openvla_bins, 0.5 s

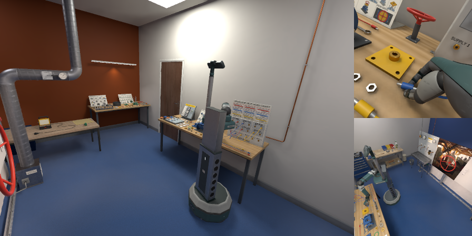R 658 300 2337, -33 81 48, 69 -15 71, 3, tips 15 34 124, 16 59 125, 7 44 66. Base. Camera 1711, 5 -96 -28

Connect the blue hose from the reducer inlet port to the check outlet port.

129 114 124 128 128 128 0 128 128 128 128 128 128 128 129 126 128 128 128
